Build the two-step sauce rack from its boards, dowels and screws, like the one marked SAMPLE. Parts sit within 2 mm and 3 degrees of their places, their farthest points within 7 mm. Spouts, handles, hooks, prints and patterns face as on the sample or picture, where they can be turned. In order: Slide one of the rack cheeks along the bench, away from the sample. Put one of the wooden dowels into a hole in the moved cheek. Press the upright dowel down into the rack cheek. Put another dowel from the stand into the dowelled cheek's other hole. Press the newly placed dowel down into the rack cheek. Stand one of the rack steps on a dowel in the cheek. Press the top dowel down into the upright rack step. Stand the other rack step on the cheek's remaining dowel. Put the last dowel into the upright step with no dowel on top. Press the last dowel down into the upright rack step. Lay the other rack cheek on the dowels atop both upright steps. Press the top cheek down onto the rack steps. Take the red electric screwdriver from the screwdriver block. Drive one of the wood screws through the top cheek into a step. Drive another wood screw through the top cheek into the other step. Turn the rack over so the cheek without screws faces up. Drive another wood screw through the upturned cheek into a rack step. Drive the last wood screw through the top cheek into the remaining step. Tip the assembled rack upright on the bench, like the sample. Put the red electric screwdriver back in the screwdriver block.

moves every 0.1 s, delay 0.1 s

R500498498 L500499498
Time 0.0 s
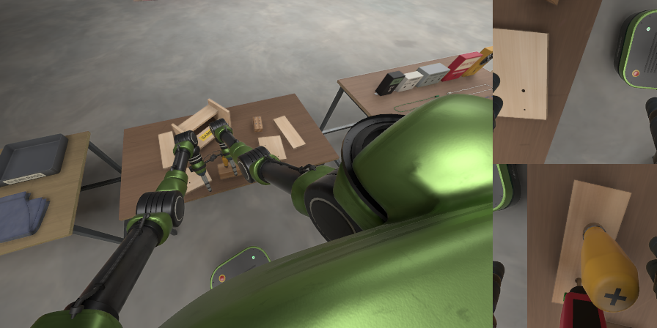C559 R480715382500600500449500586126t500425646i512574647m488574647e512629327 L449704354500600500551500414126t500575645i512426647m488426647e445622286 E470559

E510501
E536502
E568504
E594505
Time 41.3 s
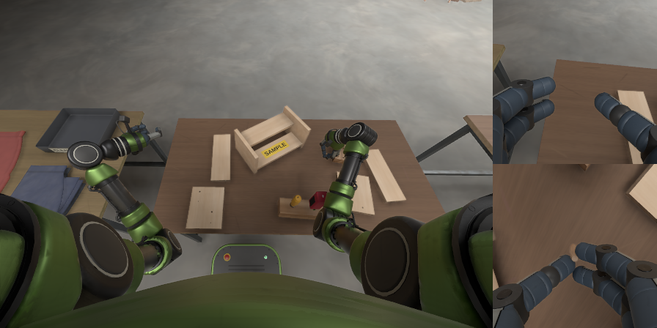C560 R600683368505600503554500416000t500492646i512509647m488505645e573649276 L411632363500551586600500500036t500527646i512474647m488474647e437654260 E500560

hold
hold
hold
hold
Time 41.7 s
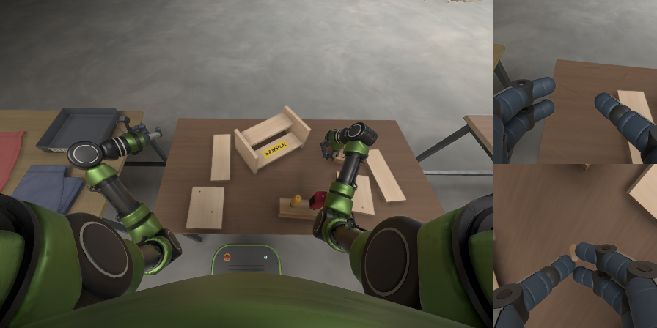C560 R600683368505600503554500416000t500492646i512509647m488505645e573649276 L411632363500551586600500500036t500527646i512474647m488474647e437654260 E500560

hold
hold
hold
hold
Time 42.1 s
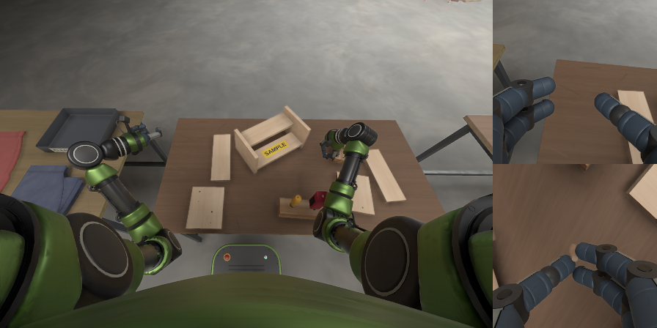C560 R600683368505600503554500416000t500492646i512509647m488505645e573649276 L411632363500551586600500500036t500527646i512474647m488474647e437654260 E500560

hold
hold
hold
hold
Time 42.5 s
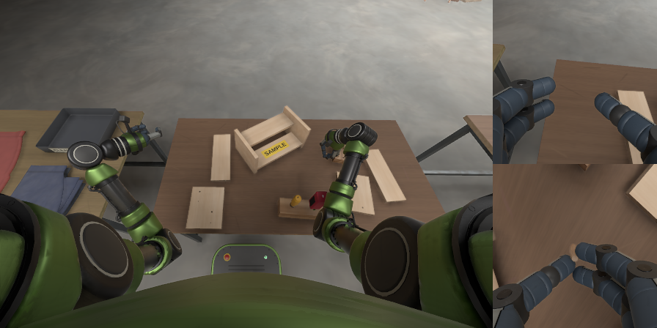C560 R600683368505600503554500416000t500492646i512509647m488505645e573649276 L411632363500551586600500500036t500527646i512474647m488474647e437654260 E500560

hold
hold
hold
hold
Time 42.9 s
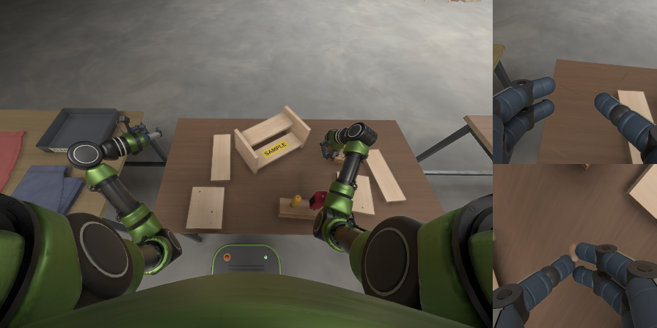C560 R600683368505600503554500416000t500492646i512509647m488505645e573649276 L411632363500551586600500500036t500527646i512474647m488474647e437654260 E500560

hold
hold
R500497499 L500498499
R500491499e500492501 L500491499e500492500
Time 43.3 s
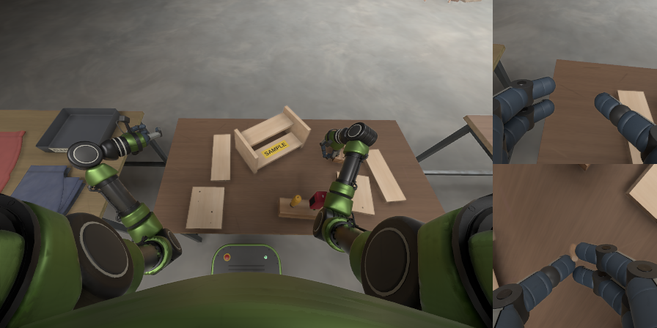C560 R600682368505600503554500416000t500492646i512509647m488505645e573649276 L411632363500551586600500500036t500527646i512474647m488474647e437654260 E500560

R500482499e500483501 L500482499e500483501
R500473499e500475501 L500473499e499475501
R500468499e500471501 L500468498e499472502
R500469499e500471501 L500469498e499471501
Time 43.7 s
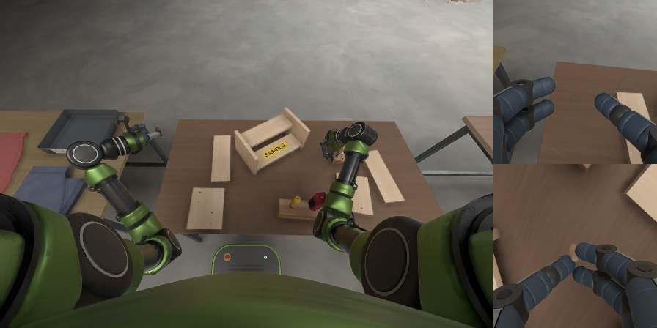C560 R600682368505600503554500416000t500492646i512509647m488505645e573649276 L411632363500551586600500500036t500527646i512474647m488474647e436653260 E500560

R500475499e500472500 L500475499e501473499
L500485499
hold
hold
